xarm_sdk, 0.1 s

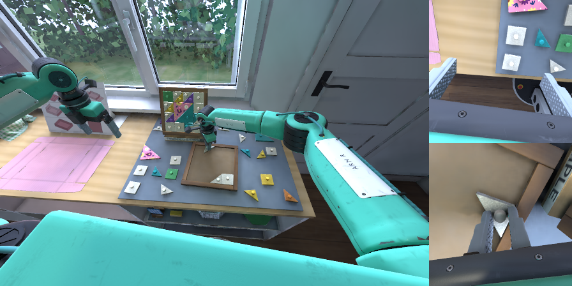R 624 127 799, 0 1 -100, 84 55 1, 20. L 441 481 1028, 0 0 -100, 0 -100 0, 110. Base. Head 9 49. Camera 132 15 1401, 65 10 -75, 15 -99 0
right.set_servo_cartesian([624.1, 127.1, 799.3, 179.7, -0.3, 123.1])
right.set_gripper_position(158)
left.set_servo_cartesian([441.0, 480.5, 1028.4, 179.8, 0.3, 0.1])
left.set_gripper_position(850)
base.move(0.0, 0.0, 0.0)
head.move(8.9, 48.7)

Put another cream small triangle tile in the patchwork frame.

right.set_servo_cartesian([624.3, 127.0, 804.1, 179.7, -0.2, 123.1])
right.set_gripper_position(220)
left.set_servo_cartesian([440.8, 480.5, 1028.7, 179.8, 0.3, 0.1])
base.move(0.1, 0.2, 0.0)
